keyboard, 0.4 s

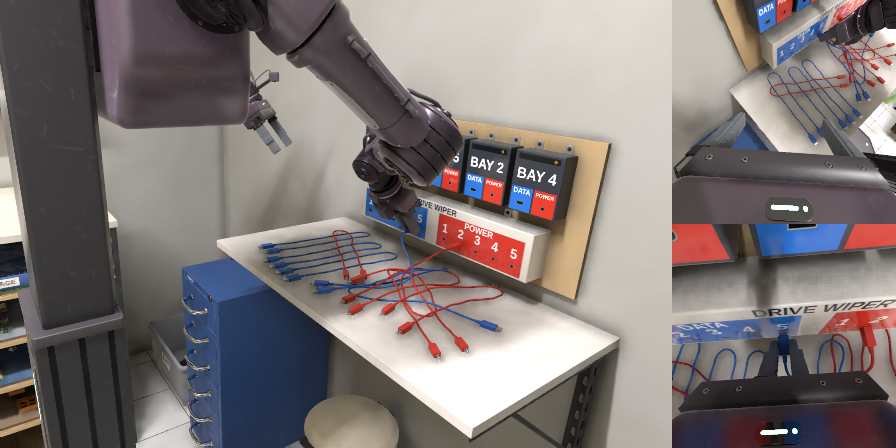R 192 360 1085, 51 78 36, 60 -2 -80, 15. L -131 212 1263, 61 79 -9, -15 0 -99, 110. Base. Camera 453, 2 31 95, 100 -5 0

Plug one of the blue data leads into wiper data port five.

R> d3 f1 w1 x15
